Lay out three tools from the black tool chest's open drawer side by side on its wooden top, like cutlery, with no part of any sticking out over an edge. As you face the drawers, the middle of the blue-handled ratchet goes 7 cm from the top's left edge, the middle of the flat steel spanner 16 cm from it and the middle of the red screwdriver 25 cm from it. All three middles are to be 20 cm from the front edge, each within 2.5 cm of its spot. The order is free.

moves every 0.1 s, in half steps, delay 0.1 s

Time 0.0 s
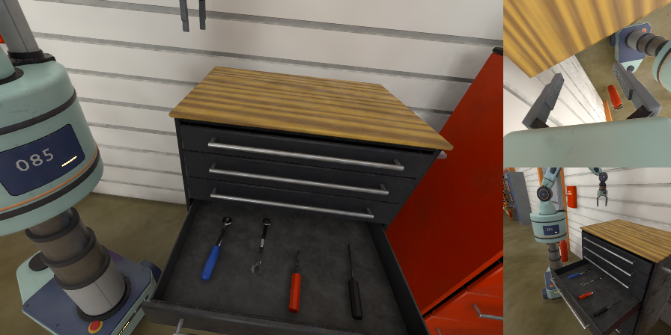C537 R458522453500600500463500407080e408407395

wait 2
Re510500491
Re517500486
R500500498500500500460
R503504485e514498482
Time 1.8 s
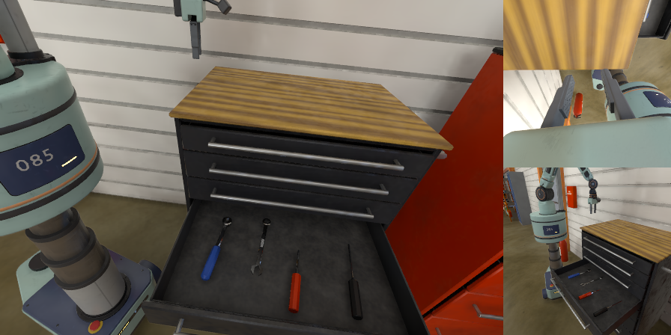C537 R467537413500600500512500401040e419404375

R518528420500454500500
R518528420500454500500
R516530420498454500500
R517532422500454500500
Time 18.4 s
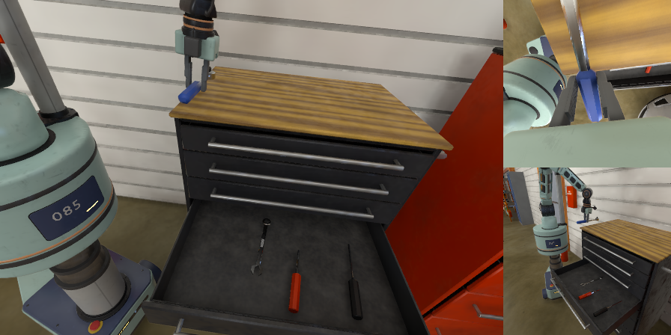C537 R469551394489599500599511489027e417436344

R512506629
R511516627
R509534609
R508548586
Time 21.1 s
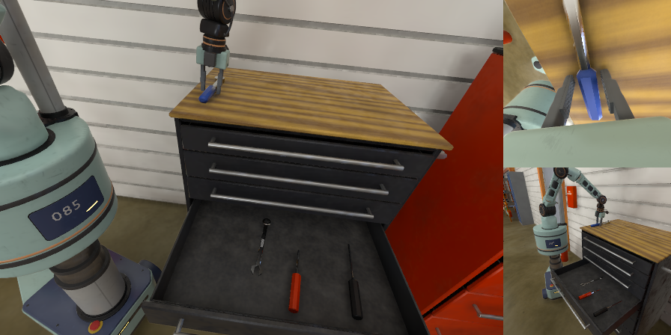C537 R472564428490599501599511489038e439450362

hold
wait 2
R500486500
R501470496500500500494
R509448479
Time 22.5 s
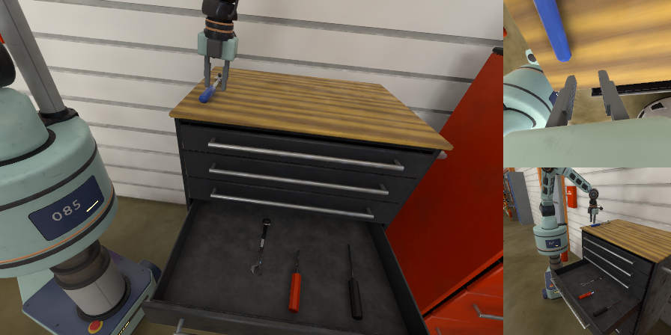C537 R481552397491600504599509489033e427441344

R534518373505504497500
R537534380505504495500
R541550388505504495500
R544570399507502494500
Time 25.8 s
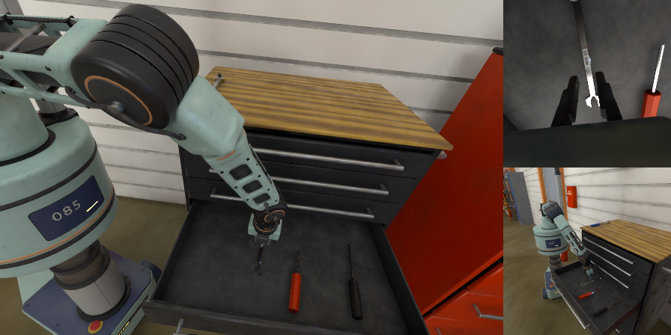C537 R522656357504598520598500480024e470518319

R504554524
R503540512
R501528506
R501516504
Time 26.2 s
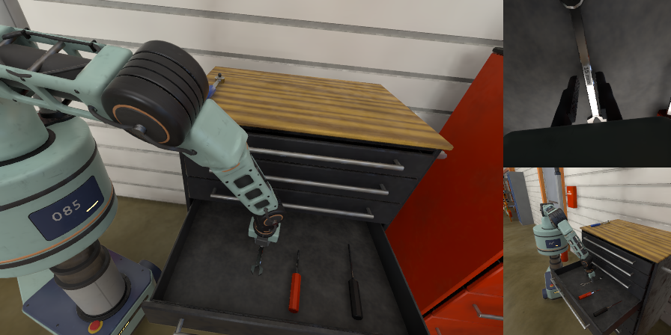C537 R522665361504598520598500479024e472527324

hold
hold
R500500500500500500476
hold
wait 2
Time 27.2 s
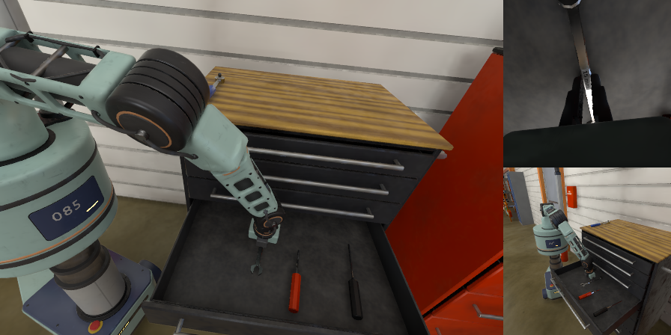C537 R522666361504598520598500479011e473529324

R496476482
R496466476
R496464474
R498474482
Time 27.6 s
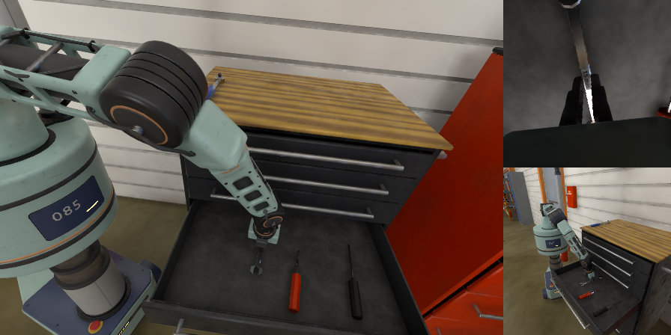C537 R522663359504598520598500479011e472526322

hold
hold
hold
hold
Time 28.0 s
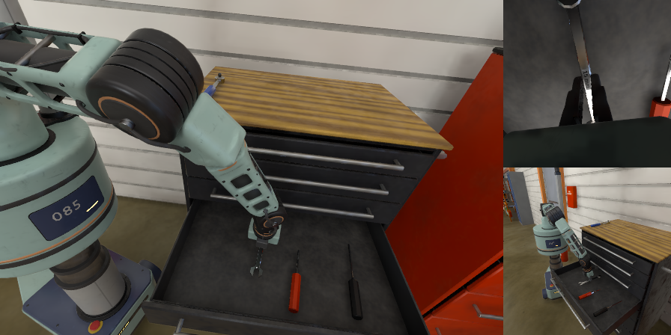C537 R522660357504598520598500479011e471524320

hold
R497486488
R494470473
R490448449
R486430433
R482412424e458426428
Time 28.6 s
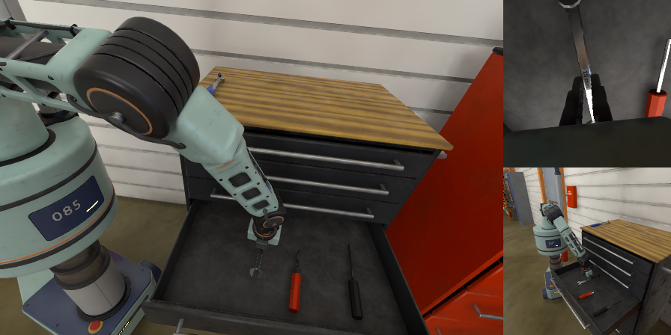C537 R521657353504598520598500480011e470520317

R478396425e452416429
R475384436e449404442
R475374455e450396461
R472370476500498500500
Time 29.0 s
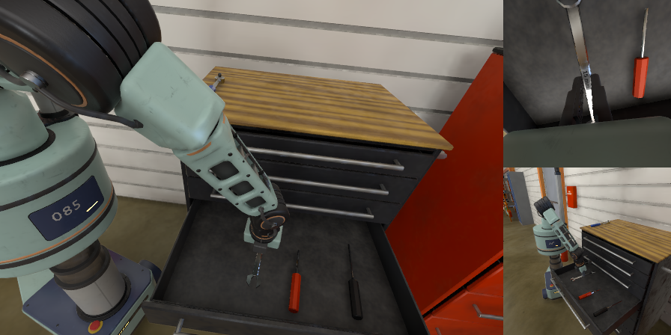C537 R518640340504598520598500479011e463506305

R473366488
R471366499
R472364503500498502500
R472364504500496502500
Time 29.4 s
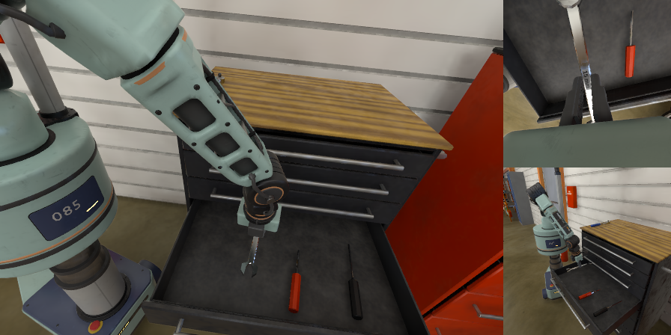C537 R514620336505598520598499480011e453486302

R472364503
R472366503500496500500
R470366505
R471366509502496500500
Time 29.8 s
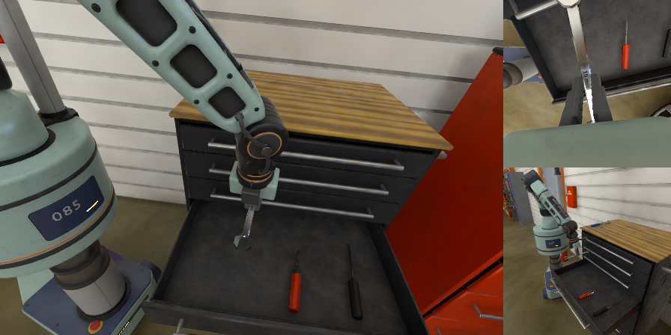C537 R508594337504598520598500482011e442469302

R473366515
R472372531500496502500
R473380552500496502500
R476398580
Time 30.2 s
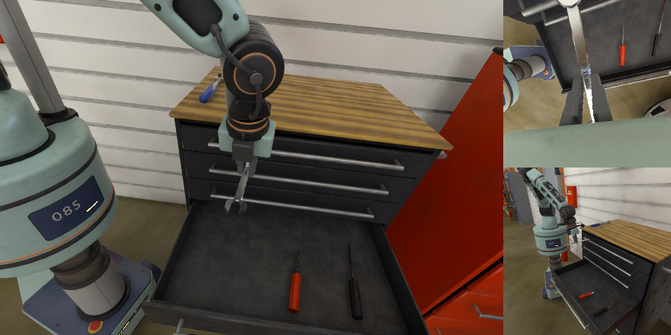C537 R503571339504598521599499484011e429455305

R480418599500496500500
R485440619
R487460628500496500500
R491476636e521490553
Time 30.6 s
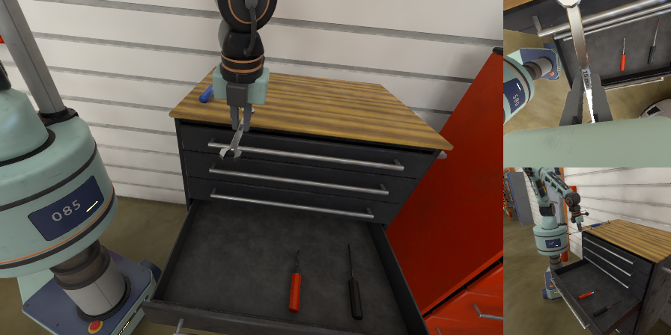C537 R500555355503598520599500486011e423446315

R493488635502496500500
R495494637
R497496636
R496498639500498500500
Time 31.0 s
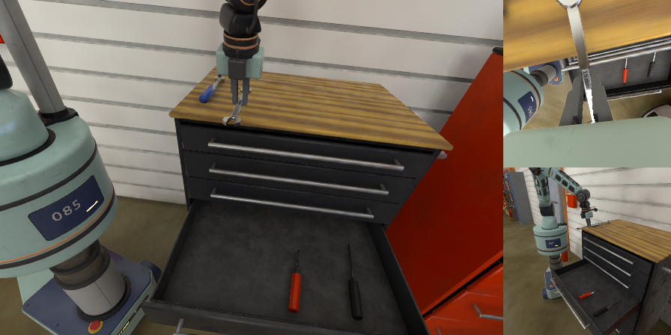C537 R498552378503598521599500488011e427445324

R495498637
R495498637500498500500
R495498637
R495506635
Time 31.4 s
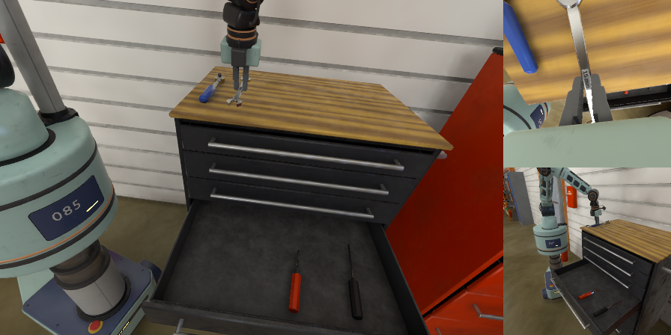C537 R497552402502598521599500489011e434446336

R496514632
R495534616
R496548596
R497554558
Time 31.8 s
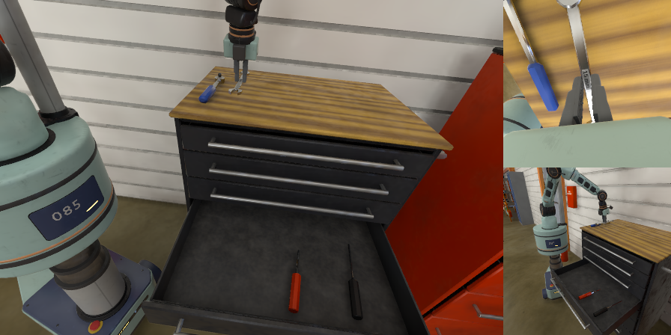C537 R496555425502598520599500489011e441451350

R499548529
R500538508
R498528500
R500516500
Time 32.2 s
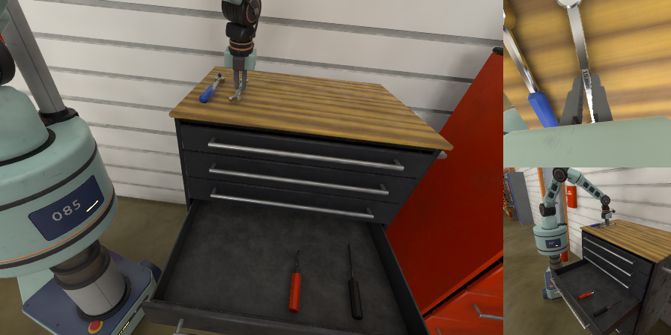C537 R496564433502598521599500489011e446456356

hold
hold
R500500500500498500510
hold
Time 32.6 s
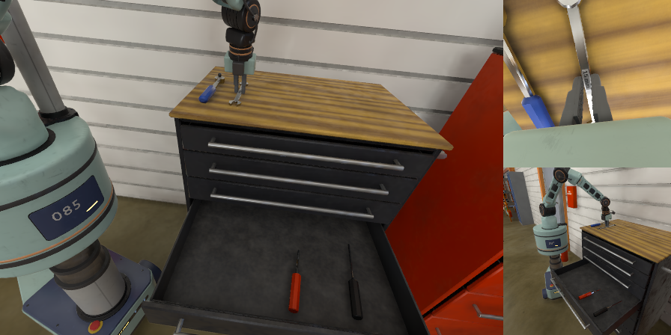C537 R496566433502598521599500489011e447456356

hold
hold
hold
hold
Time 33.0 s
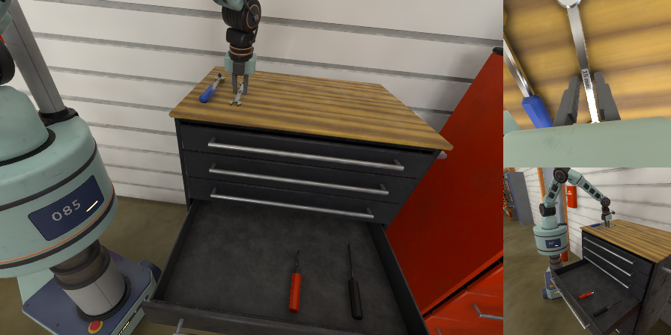C537 R496566433502598521599500490021e447457356

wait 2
R499484496
R498468490500500500518
R500444473
R503434450
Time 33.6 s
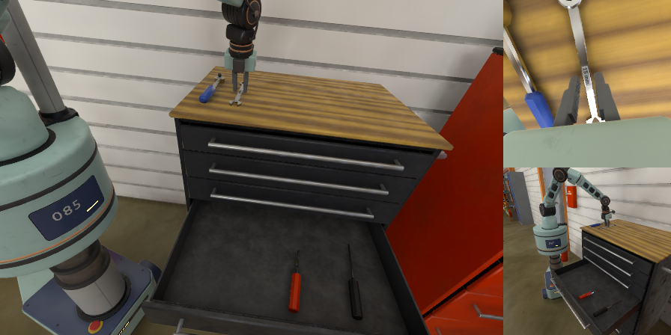C537 R496563432502598521600500490021e446456356

R509438418
R515454390500502500500
R519474372498502500500
R522488365e472488426
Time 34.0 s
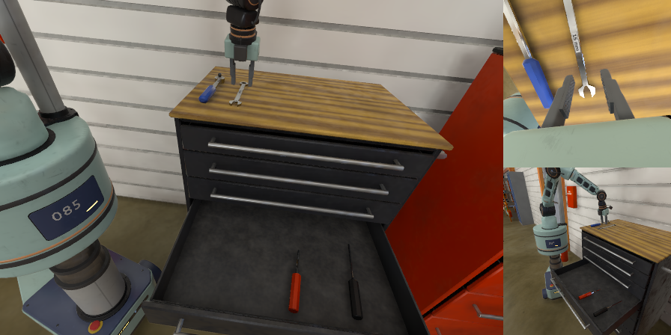C537 R498553418502598521599500489039e440450347

R520496366496502501500e475494430
R522498365496502501500
R521498363494504501500
R522498365494504501500
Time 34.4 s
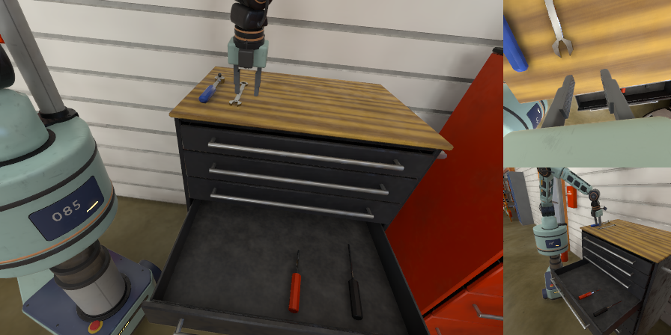C537 R502552394502598519599500488039e435448334

R521498363494504501500
R521500363494504499500
R524504365494504499500
R526514366492504500500
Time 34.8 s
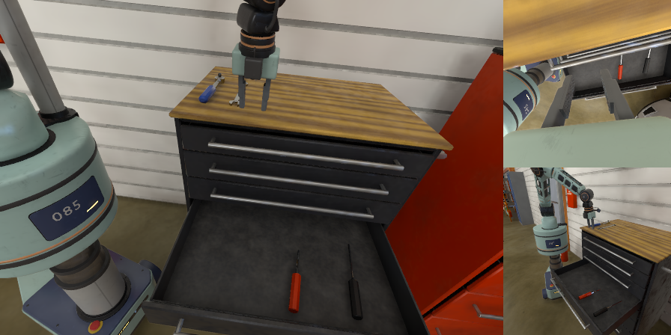C537 R506552370502599516599500486039e431447325

R529528370492504502500
R532544375492504502500
R537564386494504501500
R540578398494504501500
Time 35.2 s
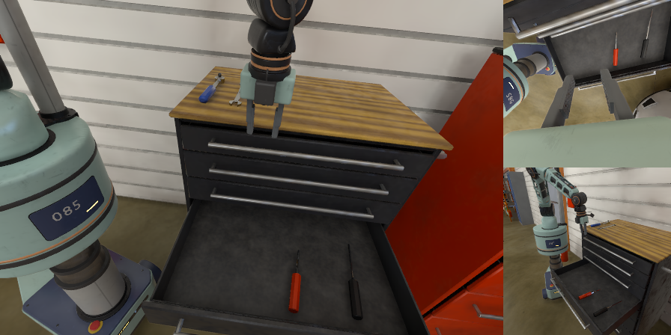C537 R512557348502599511599500483039e431451317

R541594414494504501500
R543604428494504501500
R542614443494504499500
R543620455492504500500e564582483
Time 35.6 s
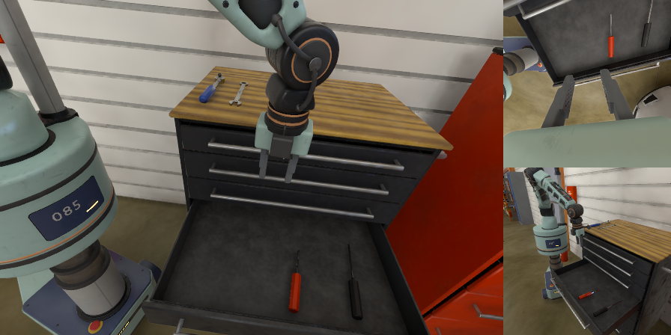C537 R519574333501600508598501481039e440461310

R542624468492504500500
R542626476492504500500
R541628480494504499500
R541626480494504499500
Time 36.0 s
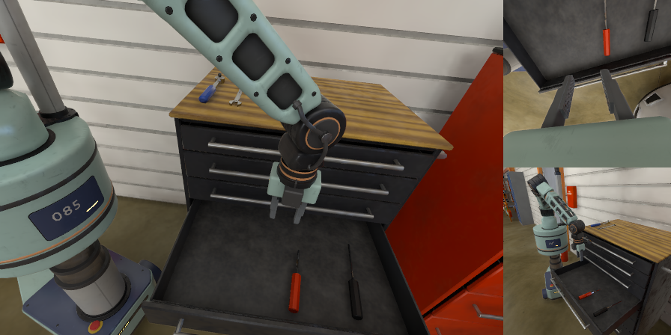C537 R526596327500600504598500479039e451476308

R541626482496504499500
R541626484496504501500
R541628484
R541628482496502499500
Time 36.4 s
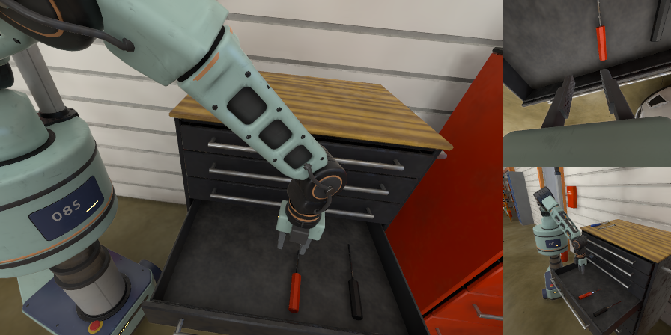C537 R534618324500600502597501477039e461494310

R541626482
R540620485
R534602488
R526580490
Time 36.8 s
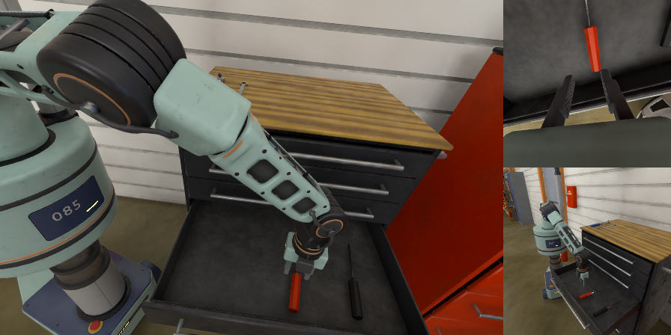C537 R540640321500600500597500476039e468516313

R517548494
R508524498
R504508501
R500502502500500500500
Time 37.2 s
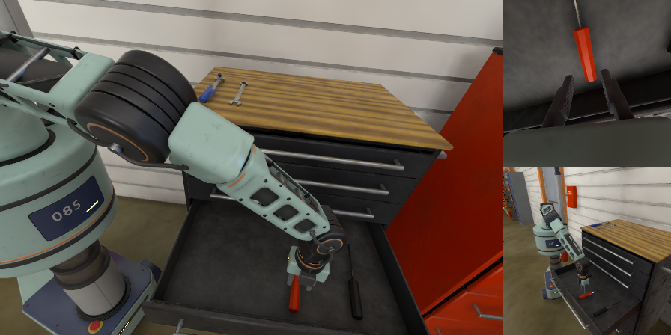C537 R543648319500600500597500476039e470529315

hold
R500500500
hold
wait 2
R503508512
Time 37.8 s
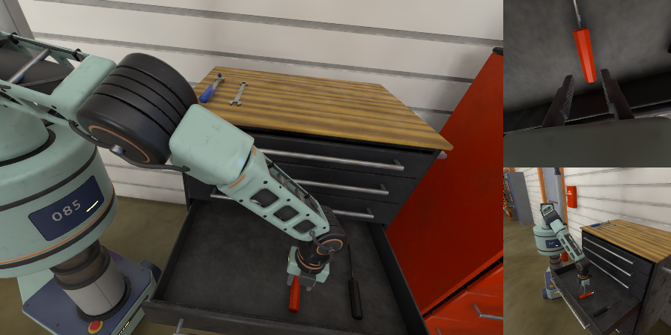C537 R543649320500600500597500476039e470530315

R505522521
R508546533
R508562533
R504566526
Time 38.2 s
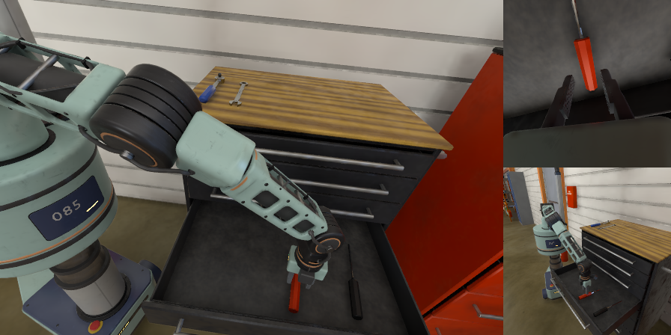C537 R544654323500600500597500476039e470533318

R503558512
R501542504
R500530500
R500516500
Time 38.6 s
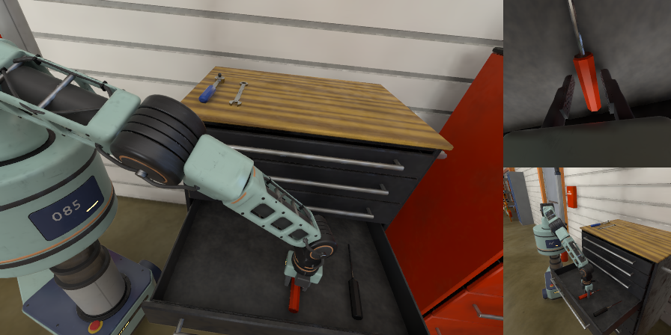C537 R545663326500600500597500476039e471544322

hold
hold
R500498500500500500461
hold
hold
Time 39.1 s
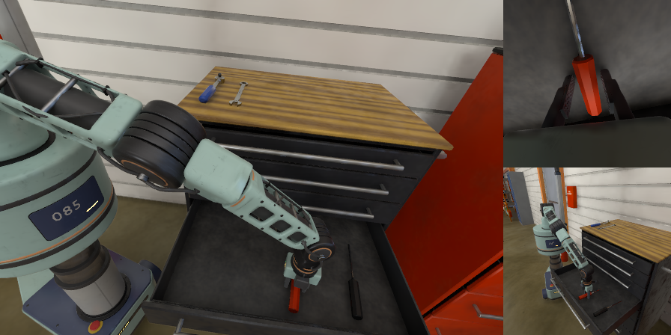C537 R545665326500600500597500476039e471546323

hold
hold
hold
hold
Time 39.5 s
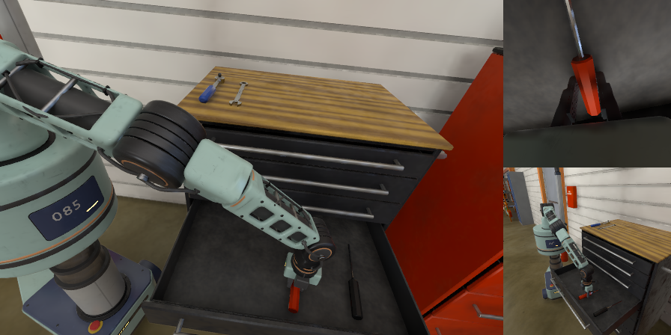C537 R545665326500600500597500476024e471546323

R500488500
R500478500
R500466500
R500464500
R498474500
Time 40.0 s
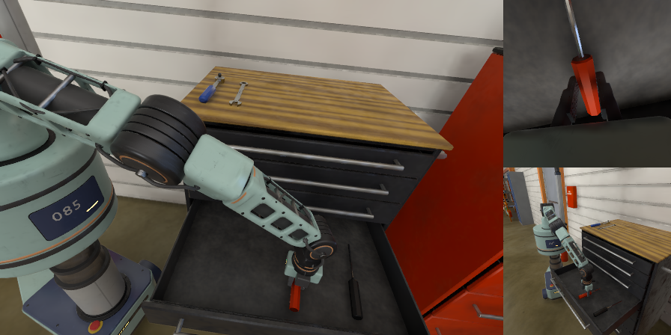C537 R545662326500600500597500476024e471543322

hold
hold
R500496500
hold
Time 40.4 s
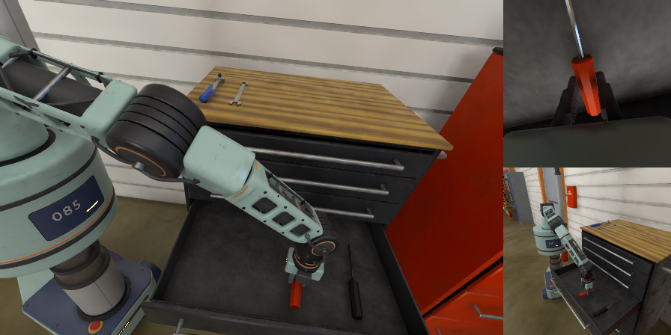C537 R545659326500600500597500476024e471540321

R500494500
R496482501
R492464500
R484434502e496424474
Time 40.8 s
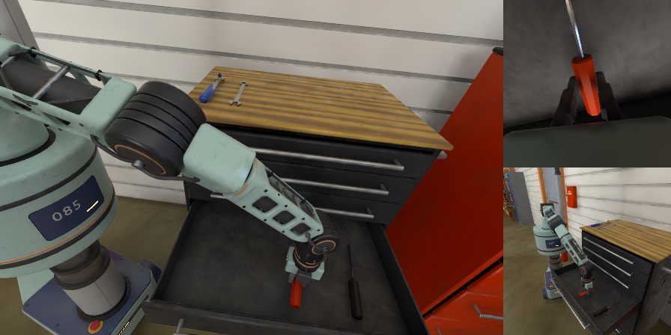C537 R545658326500600500597500476024e471539321

R478408501
R474386504
R472374503
R472370504
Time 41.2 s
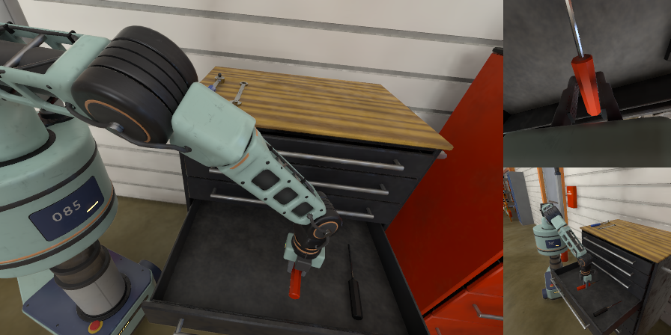C537 R541642326501600500597499476024e470523316

R472368503500498502500
R474366504
R472366504
R474366502500498500500
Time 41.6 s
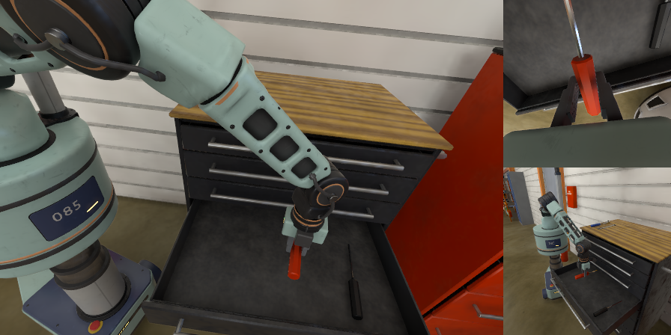C537 R536619326500600500597500477024e465501314

R472366503500496500500e452400489
R474368502
R474368502500496502500
R474368502500496502500
